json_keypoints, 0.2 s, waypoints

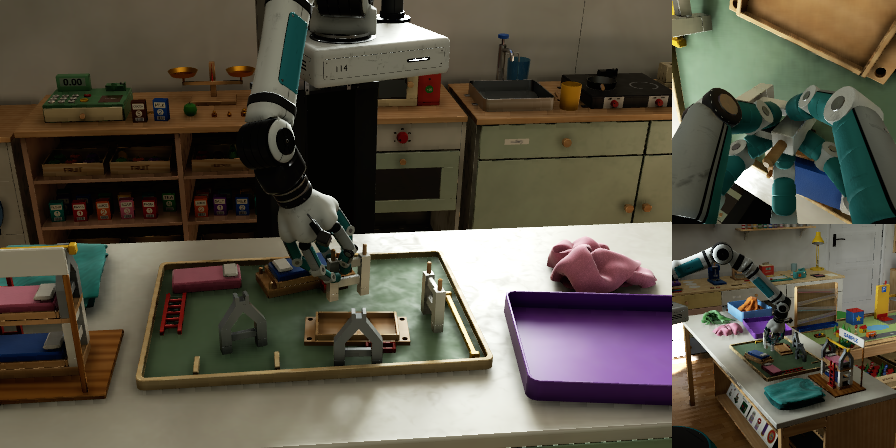R 584 -253 86, 4 43 -90, -86 -45 -26, 14, tips 0 -17 145, 18 -9 146, 7 16 145, -6 8 142, -15 -3 144. Base. Camera 1607 -716 703, -82 37 -43, 41 91 0
{"arm": {"points": [579.2, -304.9, 193.4, 598.8, -245.1, 89.9, 569.6, -260.4, 81.1], "thumb": [0.0, -16.9, 144.7], "index": [18.3, -8.9, 145.7], "middle": [7.4, 16.4, 144.5], "ring": [-6.1, 8.3, 141.6], "little": [-15.2, -3.4, 143.8]}, "base": [0.0, 0.0, 0.000]}

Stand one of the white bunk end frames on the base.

{"arm": {"points": [494.1, -329.5, 224.9, 542.5, -288.6, 122.5, 523.5, -285.4, 116.8], "thumb": [0.0, -11.8, 142.5], "index": [9.3, 0.1, 140.7], "middle": [11.4, 6.4, 142.5], "ring": [-4.1, 5.3, 139.6], "little": [-11.2, -8.4, 142.7]}, "base": [0.4, -0.1, 0.000]}
